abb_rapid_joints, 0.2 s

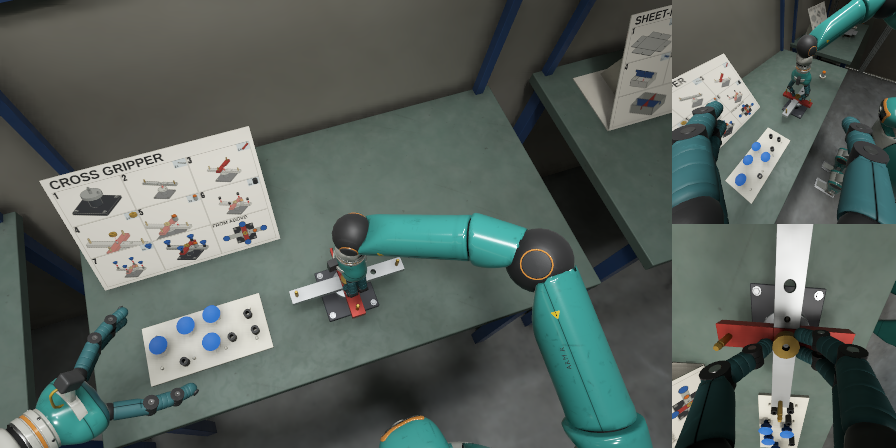R joints 119 29 -109 76 -59 65 52, 508 -1 97, 1 1 -100, -99 -13 -1, 23, tips 0 -20 146, 12 19 147, -12 20 147. L joints 36 73 35 105 -62 95 -108, 388 339 403, 45 -75 -48, -86 -51 -2, 126, tips 0 75 145, 12 -74 147, -12 -74 147. Torso joints 476. Base. Camera 198 133 1108, 39 -13 -91, -30 -95 1
T_ROB_R: MoveAbsJ [119.2,29.3,-109.2,76.2,-59.3,65.4,52.2], vmax, fine, tool0;
T_ROB_R: g_MoveTo 23.1;
T_ROB_R: Set_thumb [0.0,-20.4,145.9];
T_ROB_R: Set_index [11.5,19.5,146.9];
T_ROB_R: Set_middle [-11.5,20.1,146.5];
T_ROB_L: MoveAbsJ [35.7,72.7,35.0,104.7,-61.5,94.5,-108.2], vmax, fine, tool0;
T_ROB_L: g_MoveTo 126.1;
T_ROB_L: Set_thumb [0.0,75.1,145.4];
T_ROB_L: Set_index [11.5,-74.1,146.5];
T_ROB_L: Set_middle [-11.5,-74.1,146.5];
Set_torso [475.6];
Set_base [0.0,0.0,0.0];

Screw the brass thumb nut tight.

T_ROB_R: MoveAbsJ [120.2,28.9,-110.9,76.1,-57.7,64.5,64.1], vmax, fine, tool0;
T_ROB_R: g_MoveTo 13.7;
T_ROB_R: Set_thumb [0.0,-10.4,141.9];
T_ROB_R: Set_index [11.5,12.5,144.9];
T_ROB_R: Set_middle [-11.5,13.1,144.5];
T_ROB_L: MoveAbsJ [35.7,72.7,35.0,104.7,-61.5,94.6,-108.2], vmax, fine, tool0;
Set_base [0.1,-0.1,0.0];
